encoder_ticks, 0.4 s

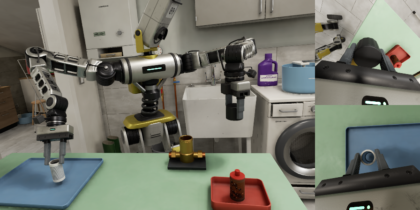R joints 35 117 -68 131 -129 34 67, 317 -476 96, 49 -18 -85, -35 -94 0, 38. L joints 103 35 -99 90 -79 89 135, 484 156 187, -1 0 -100, 99 -16 -1, 59. Torso joints 431. Base. Camera 1081 -359 443, -91 34 -26, 37 92 -9
2451,3374,1271,3537,581,2437,2813,38,3221,2445,920,3071,1147,3059,3582,59,431,0,0,2048

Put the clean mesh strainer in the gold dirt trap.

2427,3428,1450,3553,821,2492,2656,27,3221,2444,921,3070,1148,3059,3581,48,431,0,0,2048
